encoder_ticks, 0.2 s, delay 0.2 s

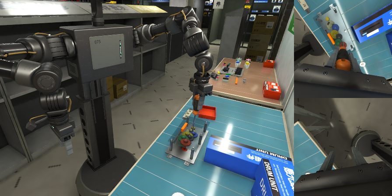R joints 107 61 -120 128 -73 -2 -116, 391 -390 180, 0 0 -100, -100 0 0, 55. L joints 113 6 -130 72 -61 32 -138, 626 145 260, 0 0 -100, 91 -42 0, 33. Torso joints 802. Base. Camera 977 -538 661, -63 63 -45, 70 71 2
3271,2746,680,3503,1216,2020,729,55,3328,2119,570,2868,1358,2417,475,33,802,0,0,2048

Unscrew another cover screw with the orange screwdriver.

3272,2747,680,3504,1215,2020,728,55,3324,2135,492,2807,1398,2458,299,1,802,0,0,2048
